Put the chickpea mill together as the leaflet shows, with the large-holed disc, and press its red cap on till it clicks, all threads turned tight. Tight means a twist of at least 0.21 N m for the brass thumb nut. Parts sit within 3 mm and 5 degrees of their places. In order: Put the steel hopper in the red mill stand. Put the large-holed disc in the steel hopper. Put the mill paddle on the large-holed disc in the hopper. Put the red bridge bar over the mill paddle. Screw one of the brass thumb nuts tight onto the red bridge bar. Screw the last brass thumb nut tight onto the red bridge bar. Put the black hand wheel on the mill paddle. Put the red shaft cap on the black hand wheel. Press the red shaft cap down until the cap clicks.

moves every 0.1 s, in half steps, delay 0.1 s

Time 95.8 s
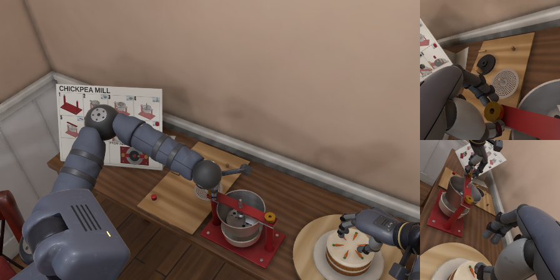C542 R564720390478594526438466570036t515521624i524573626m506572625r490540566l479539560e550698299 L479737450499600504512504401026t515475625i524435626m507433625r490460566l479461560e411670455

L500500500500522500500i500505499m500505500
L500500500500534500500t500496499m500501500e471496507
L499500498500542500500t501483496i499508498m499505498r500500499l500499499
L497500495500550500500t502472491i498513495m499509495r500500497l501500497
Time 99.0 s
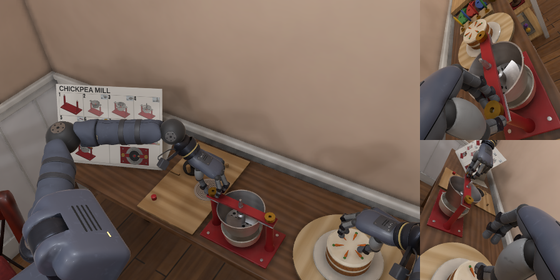C542 R564720390478594526438466570036t515521624i524573626m506572625r490540566l479539560e550698299 L478737449503600498416504553020t521471624i524435627m505437625r490457556l478458551e379690464

L497500503498534500500t488472488i497523491
Lt495473489m501512494
hold
hold
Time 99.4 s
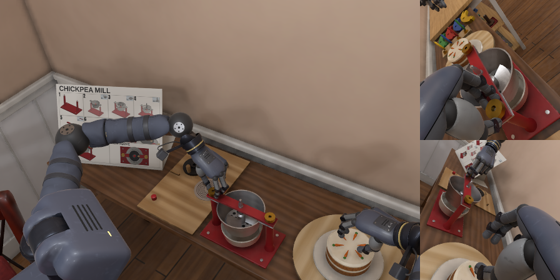C542 R564720390477594526438466570036t515521624i524573626m506572625r490540566l479539560e550698299 L479737450504600497424505564019t513470624i525434627m506439625r490457556l478458551e382691464

L494500499500536502500i496525491m500511495
L494500499500570502500
L496500499500584502500e579508497
L494500499499586504500t503478492i493525490
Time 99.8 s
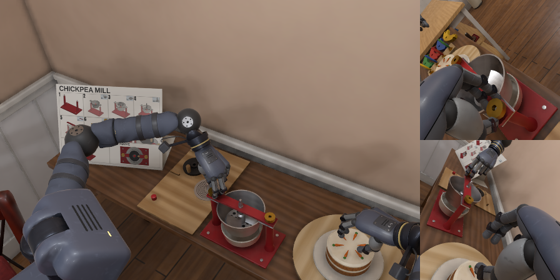C542 R564720390477594526438466570036t515521624i524573626m506572625r490540566l479539560e550697299 L480737450503600496454505588008t505462621i527435627m506442623r490457556l478458551e392693465

L490498500501586502500t513477491i493523492m499510495
L487498503500580502500e577502482
L484498506500550502500t513482493e550494488
L484500508501520504500t512483493i497523492m500508497
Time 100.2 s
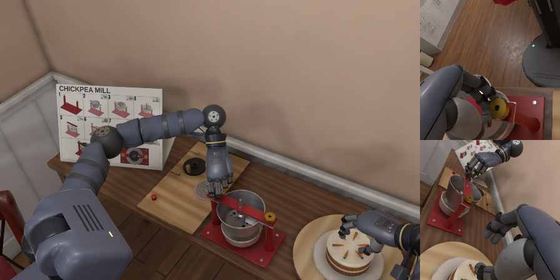C542 R565721389477594526438465570036t515521624i524573626m506572625r490540566l479539560e550698299 L481737449501600495503505600000t507452618i523437627m506447621r490457556l478458551e408694462

R493494504 Li497523492
Lm500508496
L483500510t510489496i497523492m499507497
L490496506t509495500i499520494m499504498
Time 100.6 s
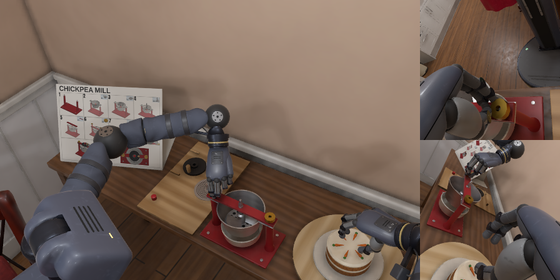C542 R565720389477594526438465570036t515521624i524573626m506572625r490540566l479539560e550698299 L481736449501600496505504600000t507452618i522437627m506446623r490457556l478458551e409693462

R496498501 L500490502t509499501i500517495m499502499
R496498501 L500484502t509502502i500515496m500500499
L495478503t507503502i499514496m500501499
L495476505t505505502i498512496m500501499
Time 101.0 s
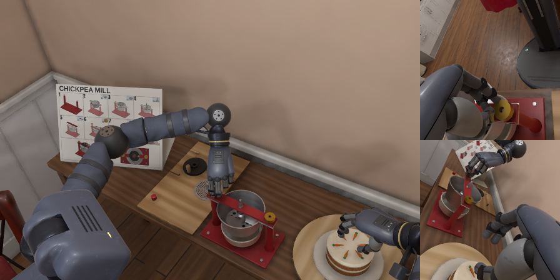C542 R564720390477594526438466570036t515521624i524573626m506572625r490540566l479539560e550698299 L481734448500600496505504600000t511454620i525441627m506444624r490457556l478458551e410692461

L497480505t504503502i498510497
R500500500 L500490500t501502501m500501500r500500501l501501501
L502496499t500507503i500498501m501497502r500501504l501502503
Lt500502502i500501501m501501502r500503510l501503509
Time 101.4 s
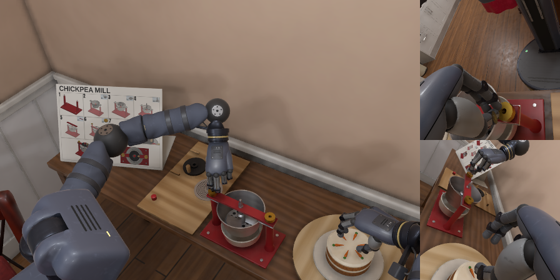C542 R564720390478594526438466570036t515521624i524573626m506572625r490540566l479539560e550698299 L481731449499600496505504600000t515459623i523449625m506445624r490457557l479459552e411691461

Lt500500502m500502502
Lt501496500m500505500
L498500500500494500500t501506500i500489501m500494500
L498500500500474500500t500516500i501484500m500485500
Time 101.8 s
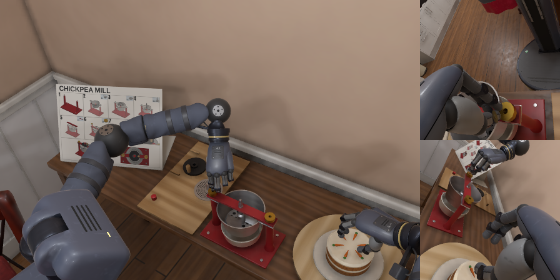C542 R564720390478594526438466570036t515521624i524573626m506572625r490540566l479539560e550698299 L481731449499600496504504600000t515460624i524447626m506447625r490460566l479461560e411691461

L496500501500452498500t500519500i500482500m500482500
L493500502500430498500i500487499m500487500e419498519
L491500502500414500500
L490500500500404500500t500502500e399486510
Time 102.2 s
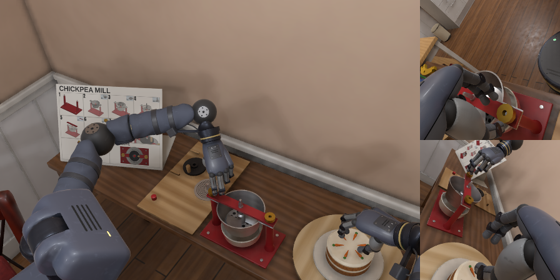C542 R564720390478594526438466570036t515521624i524573626m506572625r490540566l479539560e550697299 L480731449501600497457504590035t515478624i524429625m507428625r490460566l479461560e395691464

L492500500500400500500e401480502
L494498500500402498500e410476496
L494498499499408498500e428464490
L496498499499416498500
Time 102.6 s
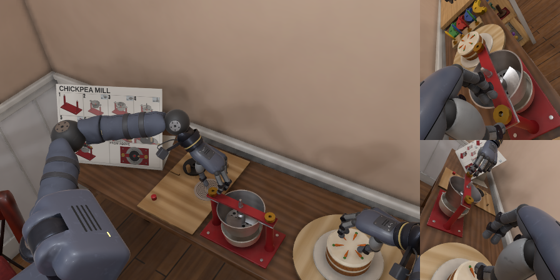C542 R564720389478594526438466570036t515521624i524573626m506572625r490540566l479539560e550698299 L479732449503600499408504539036t515479624i524428625m507428625r490460566l479461560e377685463

L498498500500422500500
L500500498500424500500e493458488
L502500499500424500500
L502500500500426500500e519484499
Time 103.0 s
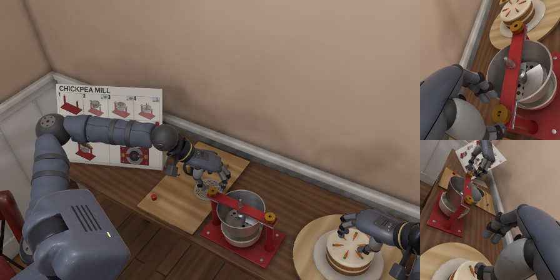C542 R564720389478594526438466570036t515521624i524573626m506572625r490540566l479539560e550698299 L479732449504600501402504483036t515479624i524428625m507428625r490460566l479461560e374677460

L500500500500424500500e532500504
L500500502500422498500
L502500500500434498500
L502502499500458500500
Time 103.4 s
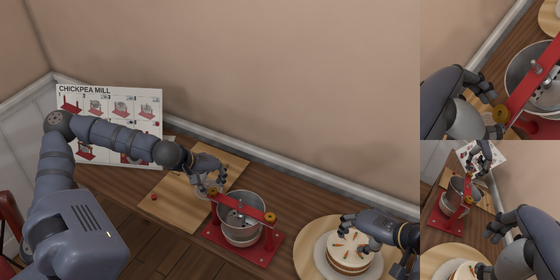C542 R564720390478594526438466570036t515521624i524573626m506572625r490540566l479539560e550698299 L479732449504600503424505435036t515479624i524428625m507428625r490460566l479461560e382675461

L500512500500478500500
L500520502
L498522501
L500520500
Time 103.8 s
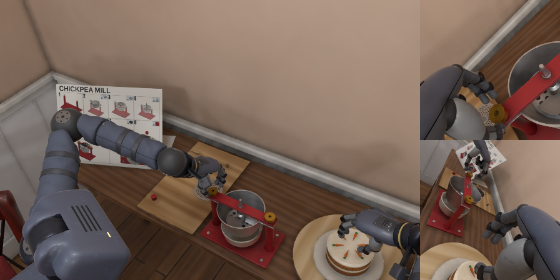C542 R564720390478594526438466570036t515521624i524573626m506572625r490540566l479539560e550698299 L479735449503600503431505428036t515479624i524428625m507428625r490460566l479461560e385676461

L500514498
L500506500
hold
hold
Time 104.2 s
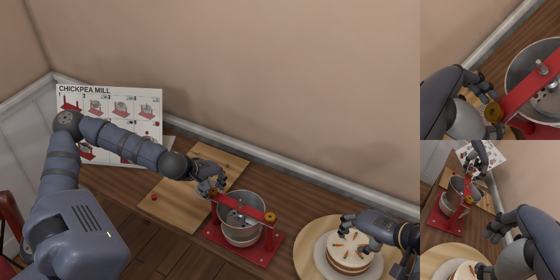C542 R564720389478594526438466570036t515521624i524573626m506572625r490540566l479539560e550698299 L479737449503600503431505428036t515479624i524428625m507428625r490460566l479461560e386677461

hold
L500498498500502500500t500494500i500505500m500505500
L500498498500506500500
L500500500500508500500t500494500i500505500m500505500
L498500500500510500500t500500499i500505500m500506500
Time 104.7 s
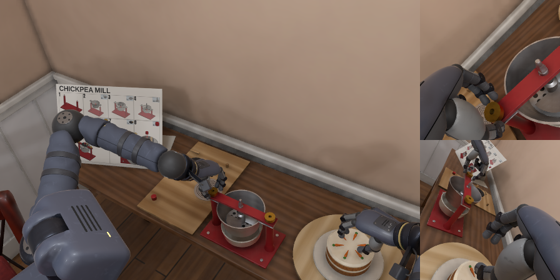C542 R564720389478594526438466570036t515521624i524573626m506572625r490540566l479539560e550698299 L479737449503600503429505430028t515475625i524432625m507432625r490460566l479461560e385677462

L500500502500516500500t500501500i500505500m500505500e486498499
L500500500500522500500t500501500i500505500m500503500
L498500500500532500500i500506500m500500499
L496500499498542500500t500493499i499503499m500504498l500500499
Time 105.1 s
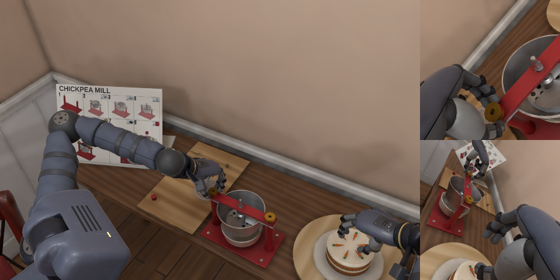C542 R564720389478594526438466570036t515521624i524573626m506572625r490540566l479539560e550698299 L479737449503600503420505441025t515476625i524437626m507436626r490460566l479461560e381678462

L496500499500550500500t501481495i498508497m499510496r500500498l500500498
L494500499500554500500t502471490i497514494m499515494r500500497l501500497
L494500499500556500500t501471489i498517494m499515494r500500497
L496500499500556500500t499473490i498518493r500500497l501499497
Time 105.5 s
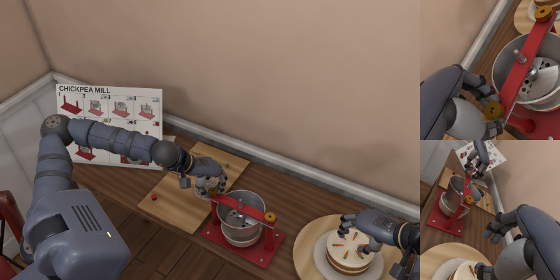C542 R564720390478594526438466570036t515521624i524573626m506572625r490540566l479539560e550698299 L478737449504600501404504474021t519472624i523435626m506437625r490460564l479461558e374682462

L497500497500558500500i498519493r500500497e491512502
L495498495498554501500t497474491m500512495r500500497l500500498
L496498493498534501500t495475490i497521492r500500497l500500498
L496498493500514500500
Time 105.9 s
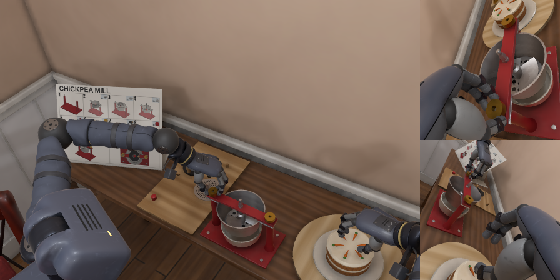C542 R564720390477594526438466570036t515521624i524573626m506572625r490540566l479539560e550698299 L478737450504600499401504511018t522470624i525434626m505440624r490460560l479461555e373684462

Lt492475490m501510495r500499497l500499498
hold
L496498493500508502500
L495500495500534502500t490476490m500510495r499499499l500499499
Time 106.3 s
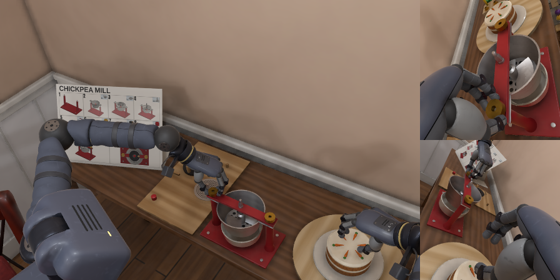C542 R564720390477594526438466570036t515521624i524573626m506572625r490540566l479539560e550698299 L478737450505600500401505514018t521470624i525434626m506440624r490459557l479460553e373685462

L495500495500556502500
L496498493498544500500
Lt488476490m501508496r500499499l500499499
hold
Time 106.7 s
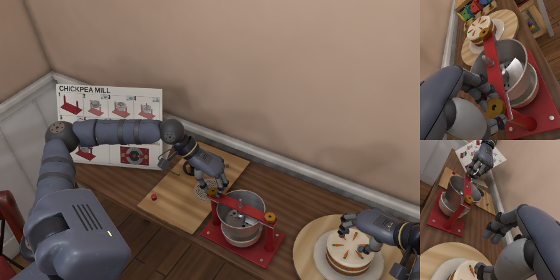C542 R564720390477594526438466570036t515521624i524573626m506572625r490540566l479539560e550698299 L479737451505600498408505540017t523470623i524433626m505442624r490459557l478459552e376688463

hold
Lt495488497i498512497m501504499
L494496490t501500500i500501500m499500500l500501501
L494494490t500502500i500499500m500499500r500500501
L494494490500504502500t498503500i500498500m500497500
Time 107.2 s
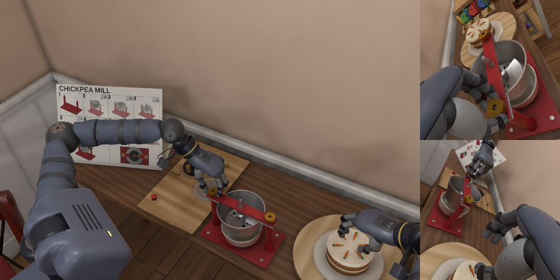C542 R564720390477594526438466570036t515521624i524573626m506572625r490540566l479539560e550698299 L478737451505600498408505540019t524471624i525432626m504442624r490458556l478458551e376688463

Lt498504500i500497500m501496500
L497490489t497505500i499497499m501491500r500501502l501500501
L499474489t495504501m501489500r500503503l500500503
L497462495500498502500t495503501i499500499m502489500r500501506l500500503e501478496
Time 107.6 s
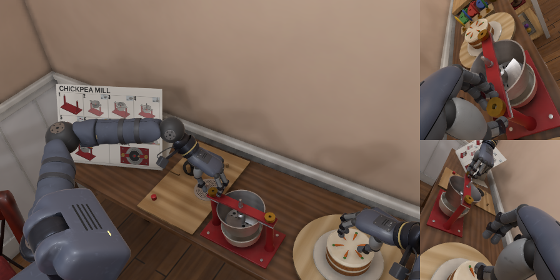C542 R564720390478594526438466570036t515521624i524573626m506572625r490540566l479539560e550698299 L478736450504600498409505541030t521475624i524428626m504434625r490459558l478459553e376688463

L488470522500490502500t495501501i500501500m502495501l501502505
L480486549500480502500i500502500m501500501r500500504
L467508581500462502500t498500500r500500502
L458526601500446502500r500500502l500500502
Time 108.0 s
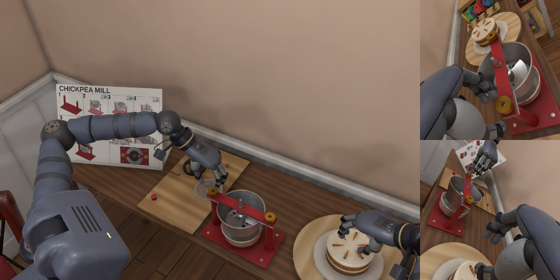C542 R564720389478594526438466570036t515521624i524573626m506572625r490540566l479539560e550698299 L475730457503600498405504531034t516477625i524429626m506428626r490460564l479461558e371686462

L454540608500434502500r500500502e451506490
L457546607499428504500
L459550605501424504500
L460556603501424502500
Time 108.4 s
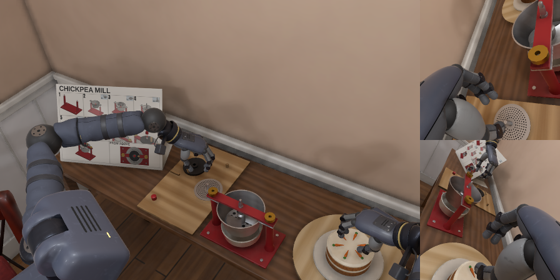C542 R564720389478594526438466570036t515521624i524573626m506572625r490540566l479539560e550698299 L465739480502600498402501481033t515477624i524429626m506429626r490460566l478461559e362688460

L459562599501430502500
L462568594501438502500
L472564569501456502500
L485552544502472500500e513508505
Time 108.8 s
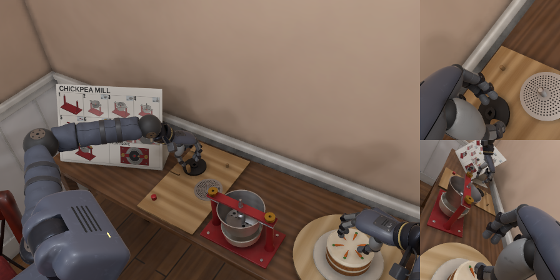C542 R564720389478594526438466570036t515521624i524573626m506572625r490540566l479539560e550698299 L456753500500600499422500437033t515477624i524429626m506429626r490460566l478461559e361692460

L493530519e508498502
L499510504502496500500e504498501
hold
hold
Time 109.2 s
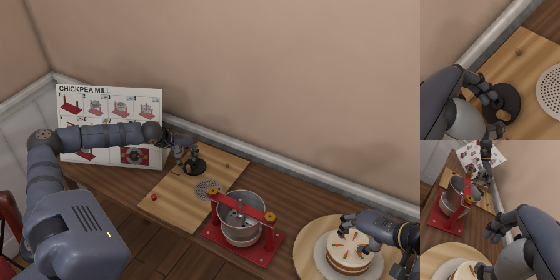C542 R564720389478594526438466570036t515521624i524573626m506572625r490540566l479539560e550698299 L454758504500600500428500430033t515477624i524429626m506429626r490460566l478461559e363692461

L500514500t500496500i500505500m500505500
L500526502t500495500i500506500
L500532502t500495500i500506500m500506500
L500532500t500495500i500506500m500506500
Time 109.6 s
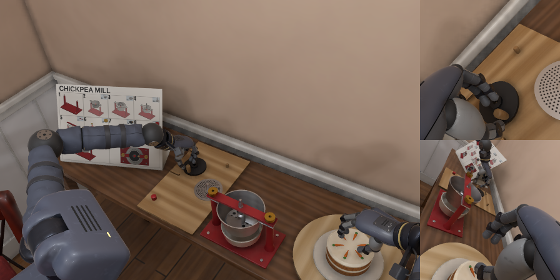C542 R564720389478594526438466570036t515521624i524573626m506572625r490540566l479539560e550698299 L454762504500600500428500430025t515474624i524434626m506433626r490460566l478461559e363693461

L498526500500498500500t500496500i500506500m500506500
L498518500t499496500i500506500m500506500
L500510500t499496500i500506500m500506500
L500506500t500495500i500506500m500506500
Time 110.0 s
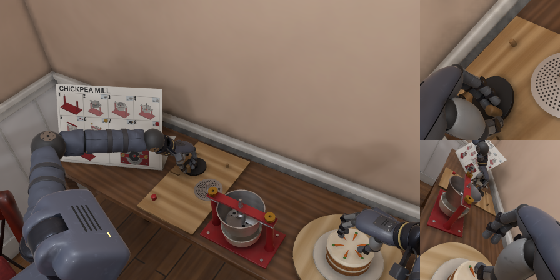C542 R564720389478594526438466570036t515521624i524573626m506572625r490540566l479539560e550698299 L454767504500600500429500430013t515469625i524441626m506440626r490460566l478461559e364695462

Lt500495500i500506500m500506500
Lt500498499i500503499m500502499
Lt501493497i499504498m500504497r500500499
Lt501487495i498505497m500506496r500500497l501500497
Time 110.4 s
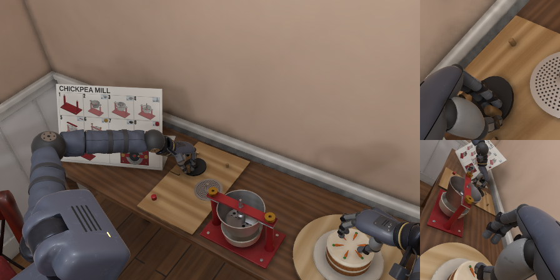C542 R564720389478594526438466570036t515521624i524573626m506572625r490540566l479539560e550698299 L454768504500600500429500430008t515468625i524445626m506444626r490460566l478461559e364695462

Lt502484495i498506498m499507497
Li498506498m499507497r500500497
Lr500500497l501500498
Lt501488496m500506497l501499498
